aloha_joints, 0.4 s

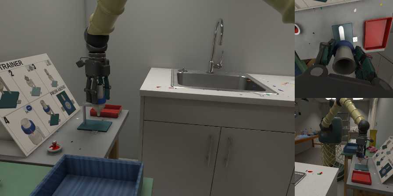R joints 129 0 -15 78 14 -52 152, 881 -356 130, 0 0 -100, 16 -99 0, 56. Torso joints 579. Camera 215 172 404, 59 -74 -31, -77 -63 4
[2.251, 0.007, -0.262, 1.367, 0.251, -0.914, 2.658, 0.50, 0.579]

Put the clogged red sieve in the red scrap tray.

[2.254, 0.004, -0.266, 1.369, 0.256, -0.916, 2.670, 0.68, 0.580]
